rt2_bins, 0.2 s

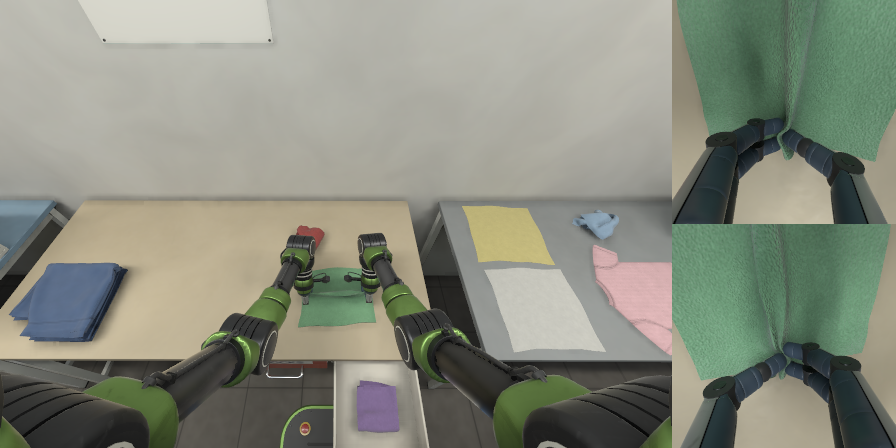R 537 -111 808, 10 0 -100, 100 3 10, 0, tips 0 -6 141, 12 8 144, -12 7 143. L 530 105 808, 10 0 -100, -99 -3 -10, 0, tips 0 7 141, 12 -9 144, -12 -9 144. Base. Head 0 52. Camera 111 0 1745, 62 0 -79, 0 -100 0

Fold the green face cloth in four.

0 128 128 138 128 116 128 255 128 128 128 128 128 128 128 128 128 128 128 137 128 116 129 255 128 128 128 128 128 128 128 128 128 128 128 128 128 128
